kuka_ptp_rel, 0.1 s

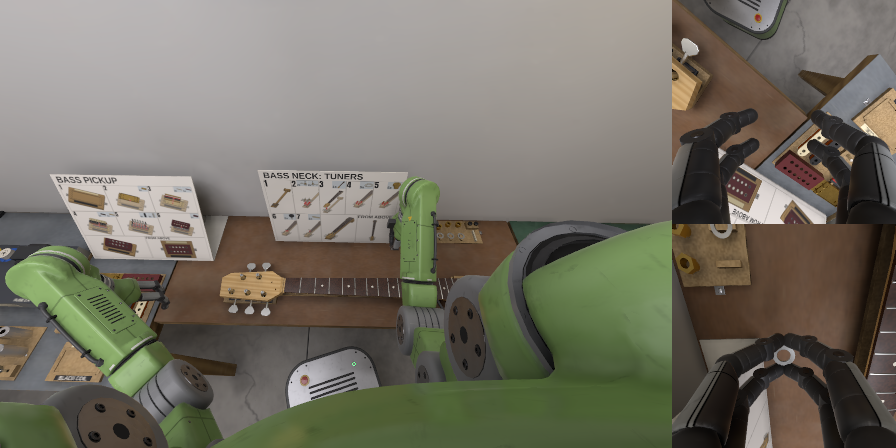R joints 20 -16 41 89 119 148 -64, 412 -321 77, 1 -1 -100, -95 30 -1, 0, tips 19 -6 147, 18 7 147, -18 6 147, -18 -8 147. L joints 35 -29 80 59 124 143 22, 386 411 135, 0 0 -100, -39 92 0, 55, tips 19 36 147, 18 -36 147, -18 -36 147, -18 35 147. Torso joints 832. Base. Head -16 57. Camera 99 -19 786, 52 -15 -84, -28 -96 0

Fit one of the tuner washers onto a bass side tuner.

R: PTP_REL {A1 -4.62, A2 -1.37, A3 0.27, A4 1.65, A5 -1.21, A6 1.40, A7 3.42}
L: GRIP(55.1)
